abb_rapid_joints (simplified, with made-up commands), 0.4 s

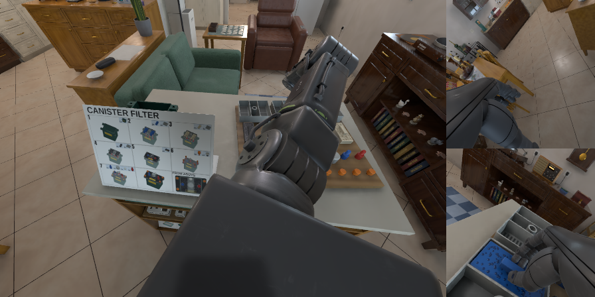R joints 34 102 -99 54 94 -47 122, 49 -845 893, 8 -20 -98, -88 -47 3, 11, tips 12 28 105, 19 51 105, 6 51 105, -9 36 47, -18 35 43. L joints -19 136 38 104 109 -60 44, 514 241 1244, 0 0 -100, -100 0 0, 81, tips 13 10 103, 18 -89 104, 3 -90 105, -11 -90 102, -24 -88 86. Torso joints 739. Base. Head -63 52. Camera 86 -70 1403, 28 -55 -79, -89 -45 0
T_ROB_R: MoveAbsJ [33.8,101.6,-99.4,54.0,93.9,-46.9,122.3], v10, fine, tool0;
T_ROB_R: g_MoveTo 11.2;
T_ROB_R: Set_thumb [12.4,27.6,104.5];
T_ROB_R: Set_index [19.2,51.5,105.5];
T_ROB_R: Set_middle [5.5,51.3,105.3];
T_ROB_R: Set_ring [-8.9,36.0,47.0];
T_ROB_R: Set_little [-18.3,34.8,43.0];
T_ROB_L: MoveAbsJ [-19.5,135.5,37.7,104.2,108.9,-59.6,43.6], v10, fine, tool0;
T_ROB_L: g_MoveTo 80.6;
T_ROB_L: Set_thumb [12.7,10.3,103.3];
T_ROB_L: Set_index [17.8,-89.0,104.3];
T_ROB_L: Set_middle [3.3,-89.5,105.2];
T_ROB_L: Set_ring [-10.6,-90.1,102.1];
T_ROB_L: Set_little [-23.7,-87.9,85.7];
Set_torso [738.9];
Set_base [0.0,0.0,0.0];
Set_head [-63.1,51.6];

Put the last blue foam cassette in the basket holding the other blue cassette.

T_ROB_R: MoveAbsJ [33.1,115.2,-102.2,70.9,93.1,-44.5,123.6], v200, fine, tool0;
T_ROB_R: g_MoveTo 19.0;
T_ROB_R: Set_thumb [12.5,23.6,104.5];
T_ROB_R: Set_index [19.3,54.9,105.5];
T_ROB_R: Set_middle [5.5,54.7,105.3];
T_ROB_R: Set_ring [-8.9,35.4,50.1];
T_ROB_R: Set_little [-18.3,33.8,46.0];
Set_head [-63.0,51.6];
